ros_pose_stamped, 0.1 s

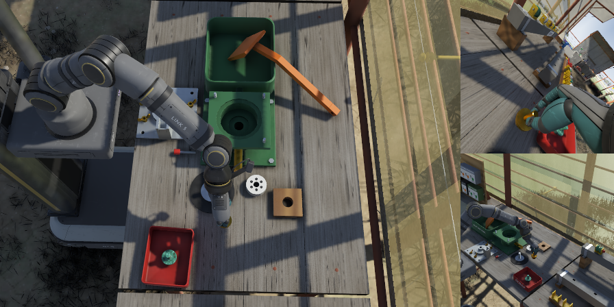R 506 -290 95, 1 0 -100, 0 -100 0, 1, tips 13 29 105, 13 49 106, 6 37 53. Base. Camera 531 -585 1224, -1 39 -92, 100 2 0
pose: {position: {x: 0.5059, y: -0.2899, z: 0.0946}, orientation: {x: 1.000, y: 0.002, z: 0.003, w: 0.002}}
gripper: {position: 0.0013}
thumb: {thumb_x: 0.0129, thumb_y: 0.0292, thumb_z: 0.1047}
index: {index_x: 0.0134, index_y: 0.0492, index_z: 0.1056}
middle: {middle_x: 0.0057, middle_y: 0.0369, middle_z: 0.0533}
base: {forward: 0.0000, left: 0.0000, turn_left: 0.000}

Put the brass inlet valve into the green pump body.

pose: {position: {x: 0.5150, y: -0.2150, z: 0.1173}, orientation: {x: 1.000, y: 0.002, z: -0.001, w: 0.002}}
gripper: {position: 0.0000}
thumb: {thumb_x: 0.0137, thumb_y: 0.0409, thumb_z: 0.1008}
index: {index_x: 0.0145, index_y: 0.0376, index_z: 0.1019}
middle: {middle_x: 0.0056, middle_y: 0.0369, middle_z: 0.0531}
